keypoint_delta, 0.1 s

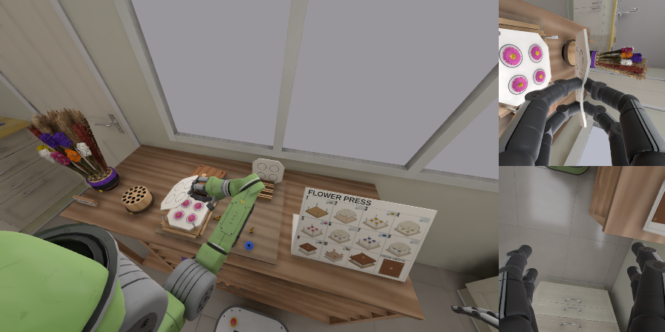R 586 599 -23, 0 100 0, 3 0 100, 126, tips 18 -74 147, 18 74 147, -18 74 147, -18 -74 147. L -221 532 406, -90 37 23, -36 -93 10, 0, tips 18 7 146, 18 -7 146, -18 -8 146, -18 7 146. Base. Camera 752, 0 70 72, 100 0 0

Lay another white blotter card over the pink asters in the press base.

R501500500i500500500m500500500r500500500 L501500500499499500499499500t500487493i500519490m500518491r500481490 B500501508
